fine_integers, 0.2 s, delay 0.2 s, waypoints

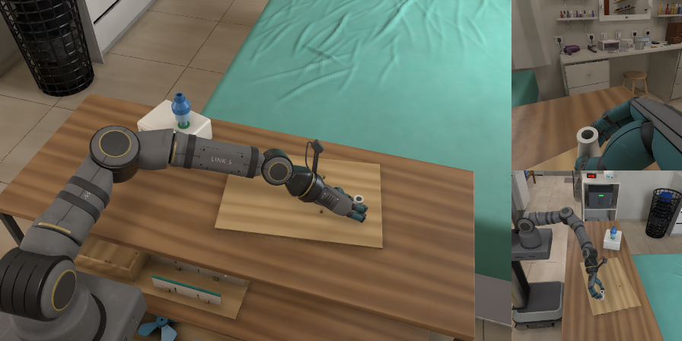R 479 -475 75, 56 -47 -68, -65 -76 0, 19, tips 13 23 104, 20 53 105, 5 55 105. Base. Camera -204 -451 882, 65 20 -73, 28 -96 -1
47931,-47526,7520,24864,-9106,10950,1869,1289,2257,10442,1983,5305,10547,540,5467,10547,0,0,0

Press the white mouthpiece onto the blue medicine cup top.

50784,-37942,16025,26328,-6602,11361,413,1386,3433,10145,1917,4894,10427,519,4828,10322,21,48,-6
